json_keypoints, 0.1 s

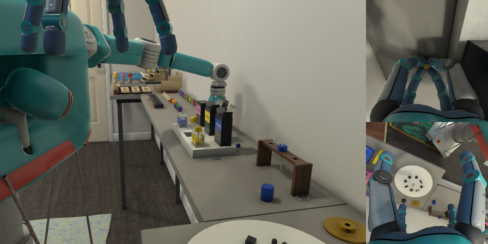R 295 -140 324, 0 0 -100, 0 100 0, 126, tips 0 -73 123, 72 0 123, 0 72 123, -72 0 123. L 392 705 14, 0 -2 -100, -40 -91 1, 8, tips 0 10 123, 11 0 123, 0 -11 123, -10 0 123. Base. Camera 424 -423 321, -14 96 -25, 99 15 1
{"right": {"points": [294.9, -140.5, 443.9, 294.6, -213.4, 323.9, 294.5, -67.3, 324.0], "thumb": [0.0, -72.6, 123.2], "index": [72.4, 0.0, 123.3], "middle": [0.0, 72.4, 123.3], "ring": [-72.4, 0.0, 123.3]}, "left": {"points": [391.2, 707.5, 133.7, 386.0, 692.9, 13.9, 397.1, 718.1, 13.6], "thumb": [0.0, 10.2, 122.8], "index": [11.1, 0.0, 122.9], "middle": [0.0, -10.7, 122.7], "ring": [-9.7, 0.0, 123.1]}, "base": [0.0, 0.0, 0.000]}

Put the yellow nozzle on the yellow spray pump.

{"left": {"points": [396.1, 708.9, 155.4, 392.4, 697.8, 35.5, 400.5, 716.1, 35.3], "thumb": [0.0, -0.5, 116.8], "index": [-4.8, 0.0, 113.9], "middle": [0.0, 4.5, 114.0], "ring": [7.0, 0.0, 113.7]}}
